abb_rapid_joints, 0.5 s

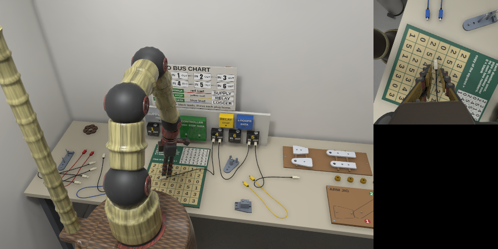R joints -5 26 56 78 22 25 -134, 517 91 67, -8 15 -99, 88 48 0, 21. Torso joints 355. Base. Camera -543 -373 1264, 74 24 -63, 27 -96 -5
MoveAbsJ [-5.3,26.2,55.6,78.4,22.1,25.0,-134.1], vmax, fine, tool0;
g_MoveTo 20.9;
Set_torso [355.0];
Set_base [0.0,0.0,0.0];

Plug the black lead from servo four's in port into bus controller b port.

MoveAbsJ [-5.2,29.0,56.2,76.1,23.1,24.0,-134.8], vmax, fine, tool0;
